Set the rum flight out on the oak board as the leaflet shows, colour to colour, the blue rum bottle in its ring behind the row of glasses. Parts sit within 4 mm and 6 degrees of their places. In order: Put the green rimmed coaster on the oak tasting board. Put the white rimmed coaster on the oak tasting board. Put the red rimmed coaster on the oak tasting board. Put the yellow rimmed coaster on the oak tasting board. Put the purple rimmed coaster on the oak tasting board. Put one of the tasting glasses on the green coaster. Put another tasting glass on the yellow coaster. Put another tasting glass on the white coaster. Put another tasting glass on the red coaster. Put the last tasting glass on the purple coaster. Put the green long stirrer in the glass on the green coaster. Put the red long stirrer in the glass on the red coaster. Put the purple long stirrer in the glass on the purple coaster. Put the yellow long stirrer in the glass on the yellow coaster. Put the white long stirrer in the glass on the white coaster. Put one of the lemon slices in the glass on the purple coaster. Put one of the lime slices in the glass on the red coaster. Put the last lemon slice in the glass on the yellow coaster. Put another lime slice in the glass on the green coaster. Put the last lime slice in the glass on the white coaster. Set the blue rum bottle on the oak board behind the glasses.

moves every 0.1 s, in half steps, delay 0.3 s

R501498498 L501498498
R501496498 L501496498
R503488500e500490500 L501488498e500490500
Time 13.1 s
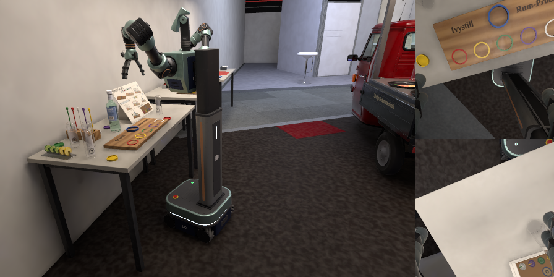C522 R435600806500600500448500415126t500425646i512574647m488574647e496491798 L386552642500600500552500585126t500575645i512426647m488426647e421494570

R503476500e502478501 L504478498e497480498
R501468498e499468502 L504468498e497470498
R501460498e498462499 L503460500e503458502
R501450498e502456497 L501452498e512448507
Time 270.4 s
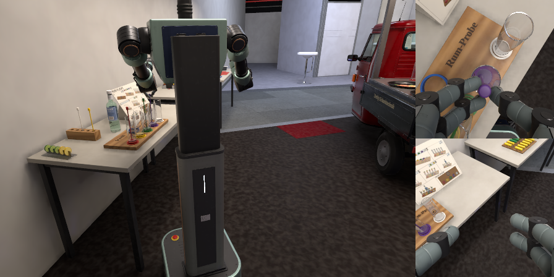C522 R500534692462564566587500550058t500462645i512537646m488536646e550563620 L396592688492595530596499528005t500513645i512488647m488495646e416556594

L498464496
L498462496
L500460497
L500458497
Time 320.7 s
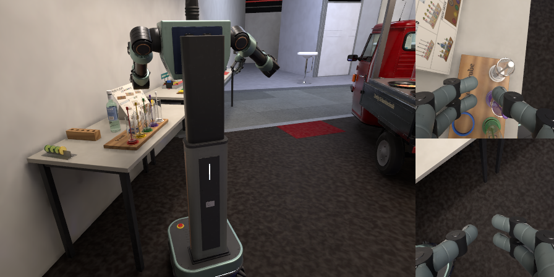C522 R552564729470589535576500565011t500486644i512514646m488515645e590545639 L384562702505588548599501489016t500517645i512484647m488484647e399559613

Rt500495502 L493424434530486498500
L498430440526486500500
L501442450523488500500
R501498498i500501500m500501500 L501460466516492500500
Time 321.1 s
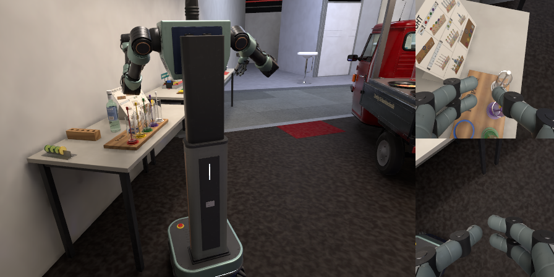C522 R556566730472590532575500566011t500486645i512514646m488514646e590545640 L381544689500574567600500499016t500517645i512484647m488484647e388563601

L500474477510496500500
L499486489506498499500
hold
L498498496
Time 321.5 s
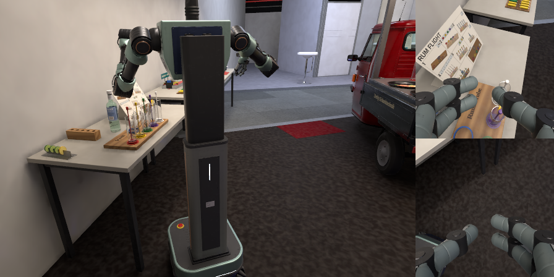C522 R556566730472590532576500566015t500484645i512515647m488515646e590545640 L382534681495565576600501506016t500517645i512484647m488484647e381563594

hold
hold
hold
R498496496
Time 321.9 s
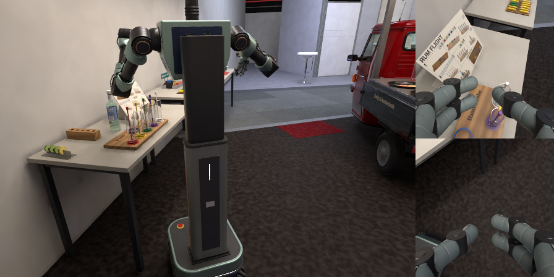C522 R556566730472590532576500565015t500484645i512516647m488515646e590545640 L381534681495564577600500506016t500517645i512484647m488484647e380563593

R495496496
hold
hold
hold
L500498497 B501500501
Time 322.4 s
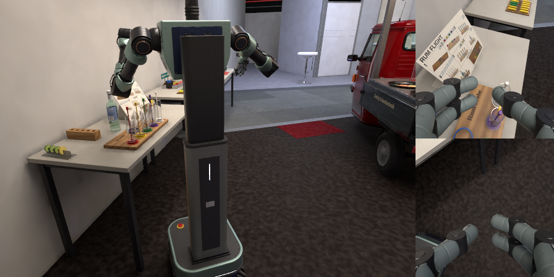C522 R555566730472591532576500565015t500484645i512516647m488515646e589545640 L381534681495564576600500506016t500517645i512484647m488484647e380563593

B501499505
B502498510
B502497515
B503497520
R500498497 B504496526
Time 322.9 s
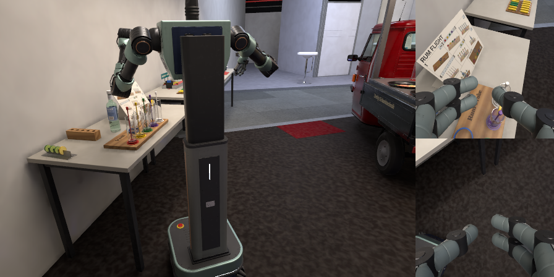C522 R554566731472590532575500566015t500484645i512516647m488515646e588545642 L380534680494564576600500507016t500517645i512484647m488484647e380563592

B505495531
B506494537
B507493541
B508492546
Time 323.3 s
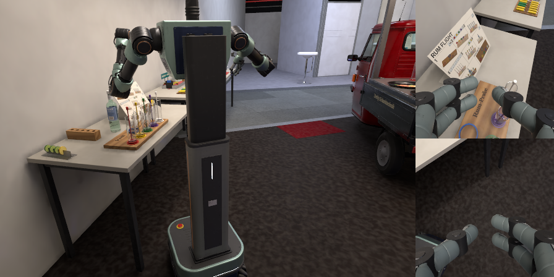C522 R543566737470590530570500571015t500484645i512516647m488515646e583545652 L374534675489564576599500514016t500517645i512484647m488484647e379563586

B508492551
B509492554
B510491559
B510490563
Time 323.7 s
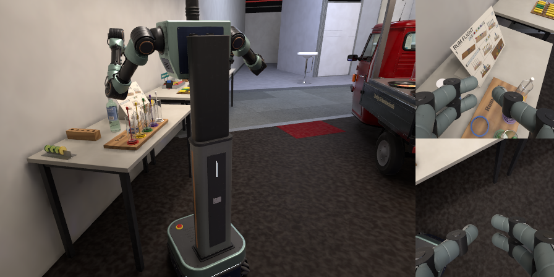C522 R521566747466590526560500580015t500484645i512516647m488515646e572545669 L362534663479564574596500527016t500517645i512484647m488484647e379563576

B511490566
B511489568
B512488572
B513488576
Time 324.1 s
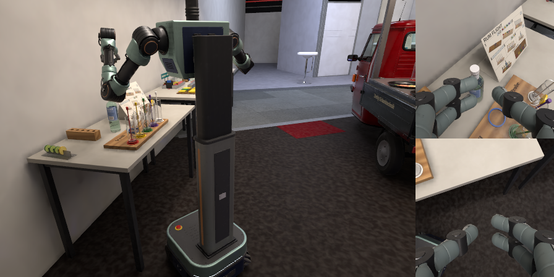C522 R489566756462591519545500589015t500484645i512516647m488515646e552545688 L347534644466564569590500544016t500517645i512484647m488484647e380563561

B513488579
R500498497 B513488579
B514487582
B514487582
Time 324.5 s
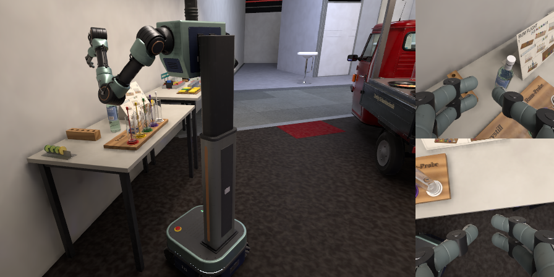C522 R449566759459590510524500597015t500484645i512516647m488515646e525545707 L336534618452564560578500563016t500517645i512484647m488484647e386563544

B515487587
B514487585
B515487586
B514487585
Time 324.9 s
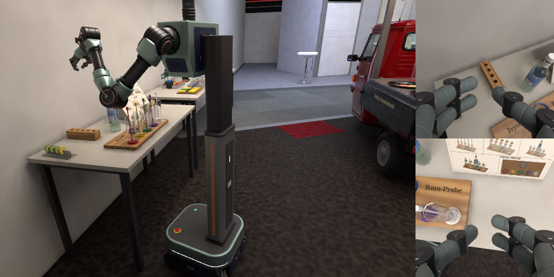C522 R404566751458591500499500600015t500484645i512516647m488515646e490545720 L329534587439564546560500580016t500517645i512484647m488484647e397563527

B514487586
B514487585
B515487584
B514487582
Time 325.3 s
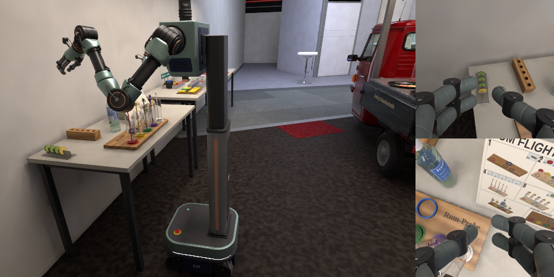C522 R361566731459591489473500596015t500484645i512516647m488515646e452545723 L331534553429564528537500593016t500517645i512484647m488484647e412563513

B514487583
B513488580
B513488579
B513488577
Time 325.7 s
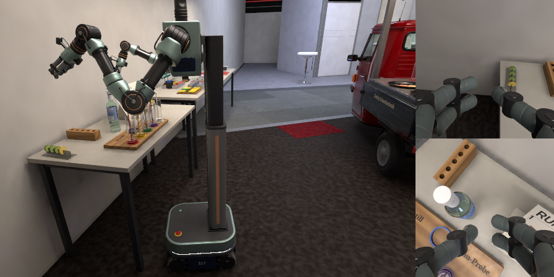C522 R325566702463591479450500586015t500484645i512516647m488515646e415545717 L341534522424564509512500599016t500517645i512484647m488484647e429563504

B512488573
B512489571
B511490566
B511490564
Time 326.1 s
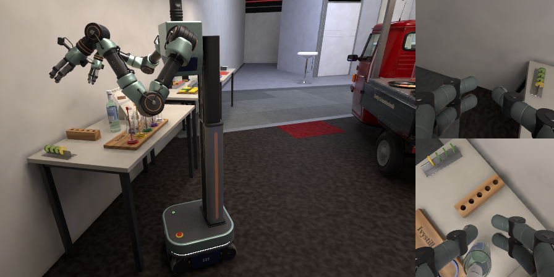C522 R300566667469591471431500572015t500484645i512516647m488515646e384545704 L357534496424564491489500599016t500517645i512484647m488484647e447563499

B510491559
B509491556
B508492550
B507492547
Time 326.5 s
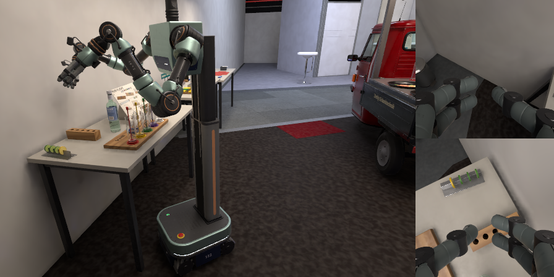C522 R285566634476591465418500557015t500484645i512516647m488515646e361545687 L375534478427564476469500595016t500517645i512484647m488484647e463563498

B507493542
B506494538
B505495533
B504496527
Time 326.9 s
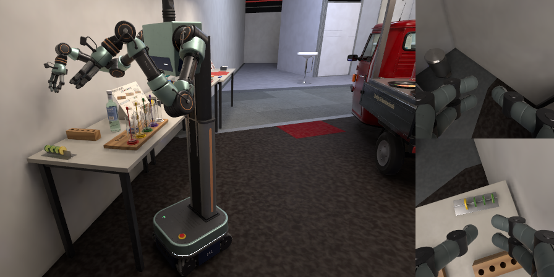C522 R278566607481591462410500544015t500484645i512516647m488515646e346545672 L391534467431564466455500589016t500517645i512484647m488484647e474563500

B504496522
B503497516
B502498511
B501499506
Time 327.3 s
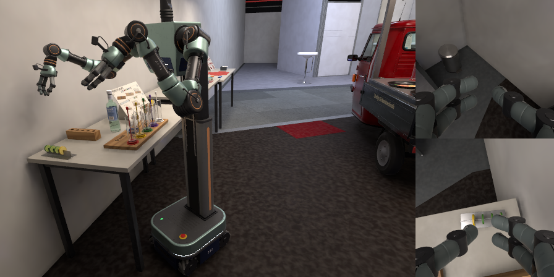C522 R276566590485591460406500535015t500484645i512516647m488515646e338545662 L402534461435564459447500585016t500517645i512484647m488484647e480563502

hold
hold
hold
R503512502
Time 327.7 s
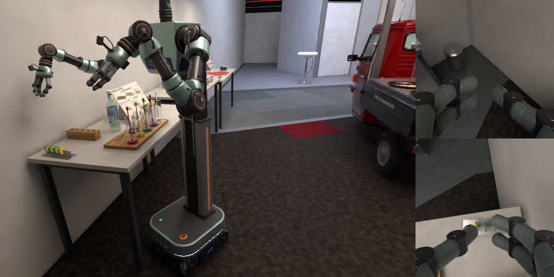C522 R276566585486591460405500533015t500484645i512516647m488515646e336545660 L405534459436564457444500583016t500517645i512484647m488484647e482563502

R503532502
R505552504
R505568507500498500500
R505582507
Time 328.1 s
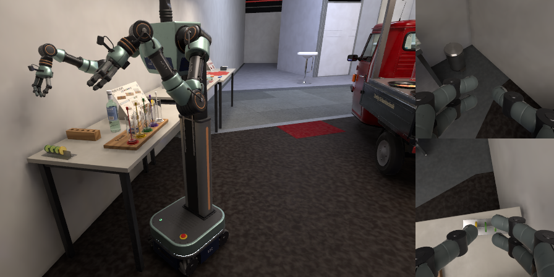C522 R276568585486590460405500533015t500484645i512516647m488515646e337546660 L405534459436564457444500583016t500517645i512484647m488484647e482563502

R505596507500498500500
R505602504
R503598505
R505602507
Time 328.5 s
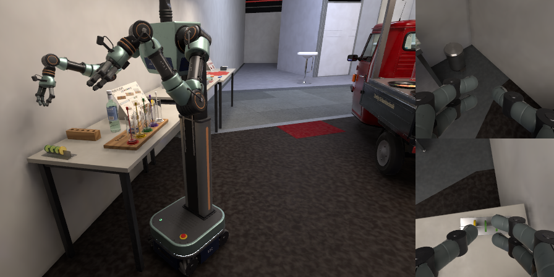C522 R276585586487591460405500532015t500484645i512516647m488515646e342552662 L405534459436564457444500583016t500517645i512484647m488484647e482563502

R505600507500498500500
R505600504
R503594502
R504586501
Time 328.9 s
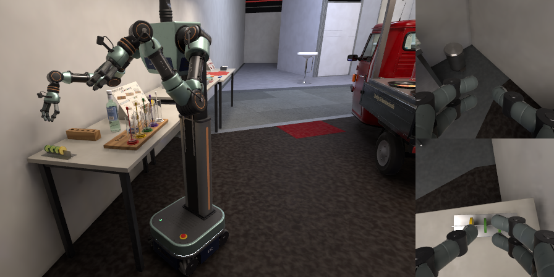C522 R277607587487591460405501531015t500484645i512516647m488515646e348560659 L405534459436564457444500583016t500517645i512484647m488484647e482563502

R503570502500500503500
R503550502
R503530502
R502514501
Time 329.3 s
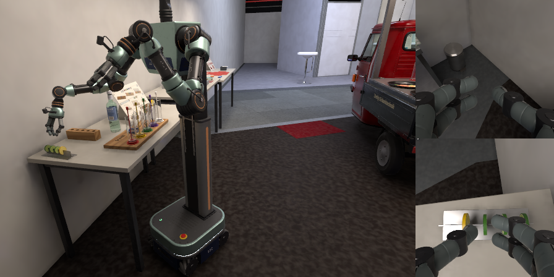C522 R277627587488591459405501530015t500484645i512516647m488515646e352565653 L405534459436564457444500583016t500517645i512484647m488484647e482563502

hold
hold
hold
hold
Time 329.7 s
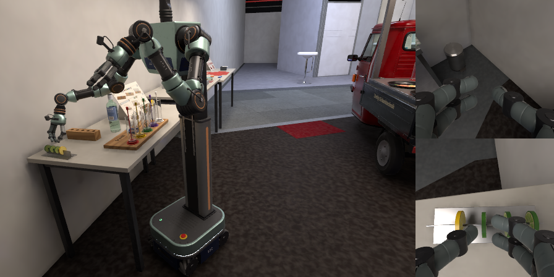C522 R277634588487591460405500530015t500484645i512516647m488515646e352566651 L405534459436564457444500583016t500517645i512484647m488484647e482563502

hold
R503496500
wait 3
R502510501500502500500
R503522500500504500500
R503532500500504500500
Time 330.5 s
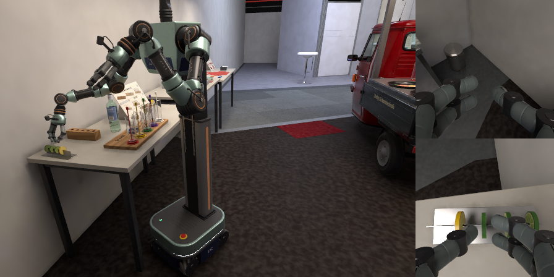C522 R277634587487591460405500530015t500484645i512516647m488515646e352566651 L405534459436564457444500583016t500517645i512484647m488484647e482563502

R502536501500502500500
R502532501
R502522501
R503508502
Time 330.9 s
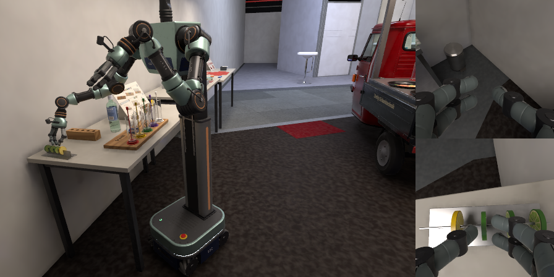C522 R277640587487591460405500532015t500484645i512516647m488515646e353567647 L405534459436564457444500583016t500517645i512484647m488484647e482563502

hold
hold
Rt500504500i500496500m500496500
Rt500505500i500495500m500495500
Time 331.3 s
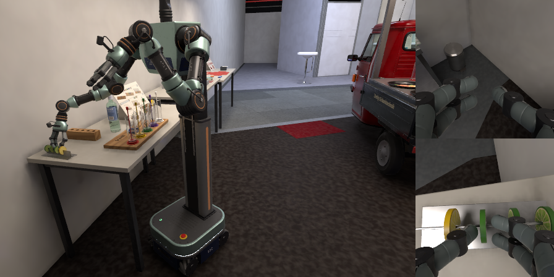C522 R277644587487591460405500532015t500484645i512516647m488515646e353567646 L405534459436564457444500583016t500517645i512484647m488484647e482563502

Rt500505500i500495500
Rt500505500i500495500m500495500
Rt500505500i500495500m500495500
Rt500503500i500494500m500495500
Rt500502499i500498499m500499499
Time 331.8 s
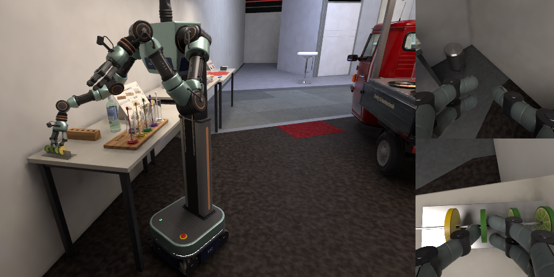C522 R277644587487591460405500532006t500488646i512511647m488511647e353567646 L405534459436564457444500583016t500517645i512484647m488484647e482563502

Rt500506497i500496498m500497498
Rm500497498
Rt500507497i500495498m500495498
hold
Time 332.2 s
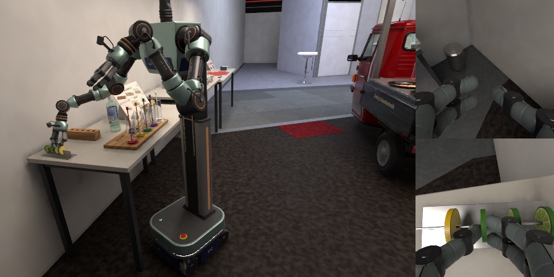C522 R277644587486591460405500532003t500489646i512509647m488509647e353567646 L405534459436564457444500583016t500517645i512484647m488484647e482563502

hold
R502486501
R502472501
R502460501
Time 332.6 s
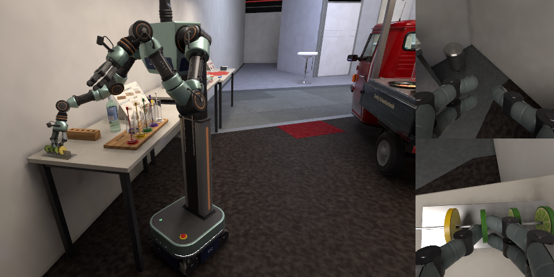C522 R277644587487591460405500532002t500490646i512509647m488509647e353567646 L405534459436564457444500583016t500517645i512484647m488484647e482563502

R504448501
R511436499
R521426499
R534416496
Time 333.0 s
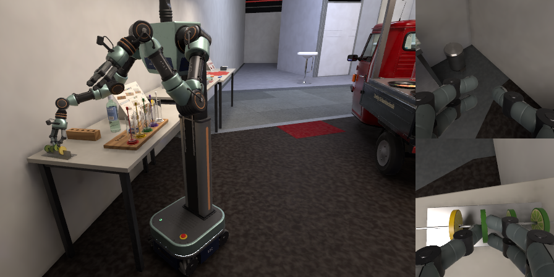C522 R277637587486591460405500532002t500490646i512509647m488509647e353567650 L405534459436564457444500583016t500517645i512484647m488484647e482563502

R543412493500498500500
R550414491
R556416490500496497500
R560422491500494497500
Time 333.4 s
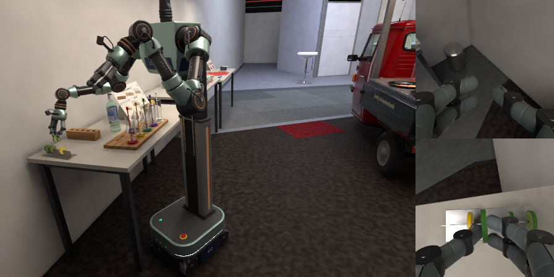C522 R282621587486591460405500532002t500490646i512509647m488509647e354564660 L405534459436564457444500583016t500517645i512484647m488484647e482563502

R560428491498494499500
R555436492498494499500
R546446493
R532462495500496500500
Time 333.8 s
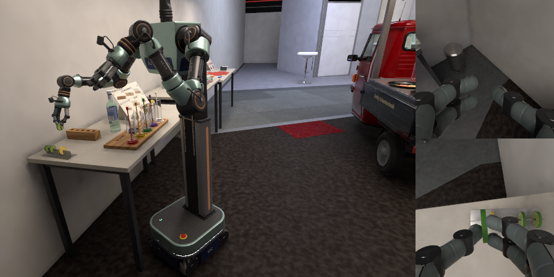C522 R294604584488591460404500529002t500490646i512509647m488509647e353559670 L405534459436564457444500583016t500517645i512484647m488484647e482563502

R522476497
R513486500
hold
hold
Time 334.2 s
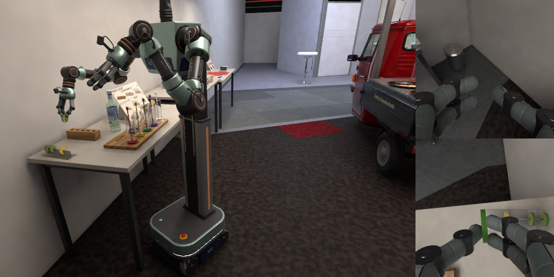C522 R303594583489591459404500526002t500490646i512509647m488509647e351555673 L405534459436564457444500583016t500517645i512484647m488484647e482563502

hold
B497500500
B489500501
B477501501
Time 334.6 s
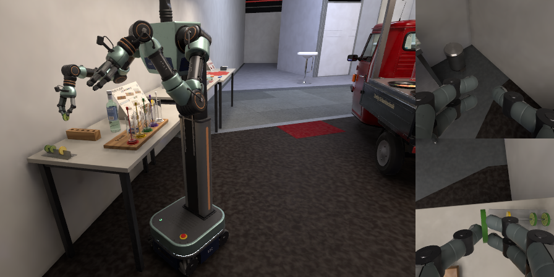C522 R304593583489591459403500526002t500490646i512509647m488509647e351554674 L405534459436564457444500583016t500517645i512484647m488484647e482563502

B465501501
B454501502
B446502502
B439502502
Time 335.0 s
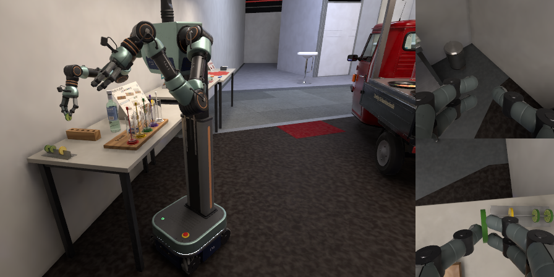C522 R309594588490591460403500526002t500490646i512509647m488509647e357554681 L411535464437565458444500583016t500517645i512484647m488484647e489563509

B435502503
B437502503
B438502502
B442502502
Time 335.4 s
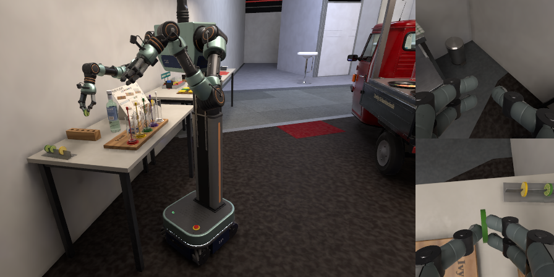C522 R329593606489591459403500525002t500490646i512509647m488509647e374554698 L432534484437564457444500583016t500517645i512484647m488484647e507563527

B448501502
B456501502
B468501501
B478501501
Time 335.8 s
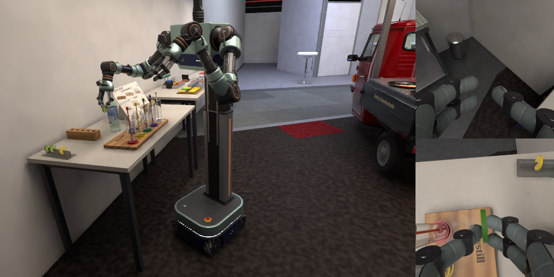C522 R347593624490591459403500525002t500490646i512509647m488509647e392555715 L450534502437564456443500582016t500517645i512484647m488484647e525563546

hold
hold
hold
hold
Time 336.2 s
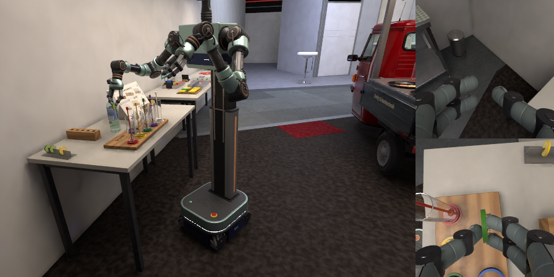C522 R354593631490590459403500524002t500490646i512509647m488509647e399555722 L458533510437564456443500582016t500517645i512484647m488484647e533563553

hold
hold
hold
R502498501
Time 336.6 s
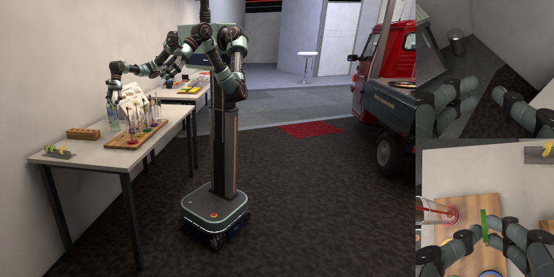C522 R353594629490591459403500524002t500490646i512509647m488509647e398555722 L457534508437564456443500582016t500517645i512484647m488484647e533563553

hold
hold
R516494502
R535488504500498500500
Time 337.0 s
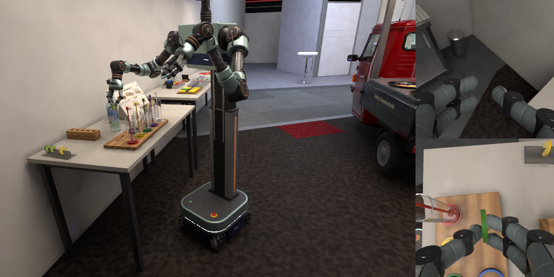C522 R353593630490591459403500524002t500490646i512509647m488509647e399555722 L457534508437564456443500582016t500517645i512484647m488484647e533563553

R552482505
R566482503500498500500
R576494496500496500500
R583506488500496500500
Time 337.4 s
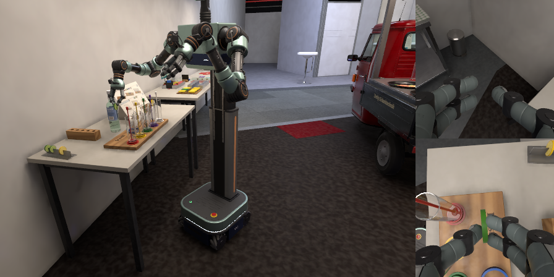C522 R359591630490591459403500523002t500490646i512509647m488509647e399552725 L457534509437564456443500582016t500517645i512484647m488484647e533563553

R575516482500496500500
R558522482
R539522482500498500500
R522516484500498500500
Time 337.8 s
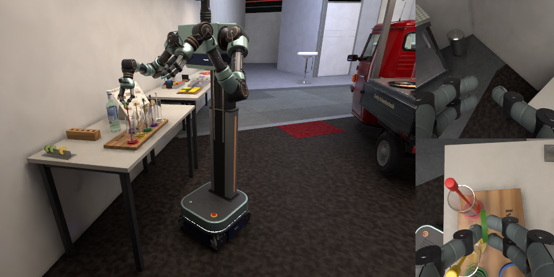C522 R376592628491591459402500521002t500490646i512509647m488509647e406559725 L457534508437564456443500582016t500517645i512484647m488484647e533563553

R509506492
hold
hold
hold
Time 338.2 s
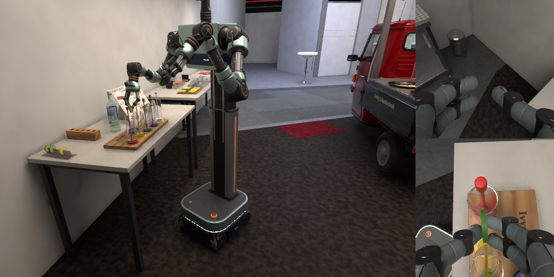C522 R381596624491591459402500520002t500490646i512509647m488509647e415569718 L457534508437564456443500582016t500517645i512484647m488484647e533563553

R502498501
R502498501
R500500503
Ri500494498
hold
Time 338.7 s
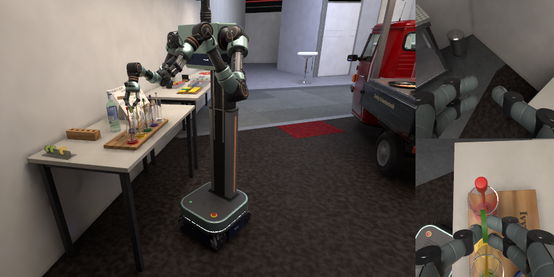C522 R381596624491591459402500520002t500490646i512509647m488509647e415569718 L457534508437564456443500582016t500517645i512484647m488484647e533563553

hold
R501498486500504500500
R499500472498508499500
R500502477
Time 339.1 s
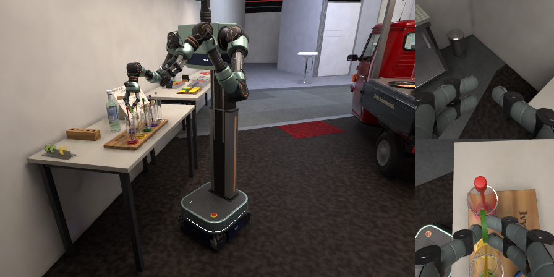C522 R381596625491591459402500520002t500490646i512509647m488509647e415569719 L457534508437564456443500582016t500517645i512484647m488484647e533563553

R501504493500504500500
R500508503
R502510504
R502514504
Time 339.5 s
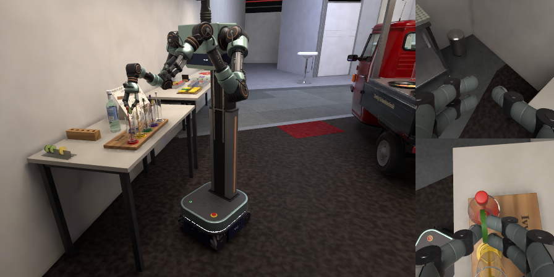C522 R380597620490591459403500524002t500490646i512509647m488509647e419574711 L457534508437564456443500582016t500517645i512484647m488484647e533563553

R502516501
R502516501
R502516501
R502516501
